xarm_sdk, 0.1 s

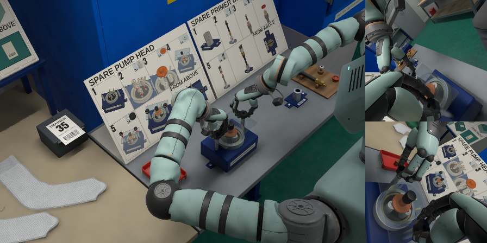R 476 -67 131, -1 0 -100, 84 54 -1, 17, tips 13 26 103, 21 54 105, 6 58 105. L 478 54 131, 0 0 -100, 12 99 0, 18, tips 15 -25 104, 20 -56 105, 5 -56 105. Base. Camera -151 780 1160, 51 -48 -71, -70 -71 -3
right.set_servo_cartesian([475.6, -67.3, 131.0, -179.5, -0.5, 122.5])
right.set_gripper_position(181)
right.move_thumb(13.2, 25.8, 103.5)
right.move_index(21.5, 53.6, 104.8)
right.move_middle(5.9, 57.5, 104.6)
left.set_servo_cartesian([478.3, 53.9, 131.5, 179.9, 0.1, 172.9])
left.set_gripper_position(194)
left.move_thumb(15.0, -24.9, 103.7)
left.move_index(19.9, -55.5, 105.3)
left.move_middle(4.9, -56.2, 104.8)
base.move(0.0, 0.0, 0.0)

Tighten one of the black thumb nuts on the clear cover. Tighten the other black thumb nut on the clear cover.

right.set_servo_cartesian([477.4, -67.7, 131.5, -179.5, 0.0, 95.5])
right.set_gripper_position(37)
right.move_thumb(14.2, 30.8, 102.5)
right.move_index(22.5, 50.6, 103.8)
right.move_middle(3.9, 53.5, 103.6)
left.set_servo_cartesian([477.9, 53.6, 131.9, 180.0, 0.0, 145.8])
left.set_gripper_position(50)
left.move_thumb(15.0, -27.9, 103.7)
left.move_index(19.9, -53.5, 105.3)
left.move_middle(4.9, -54.2, 104.8)
base.move(0.0, -0.1, 0.0)
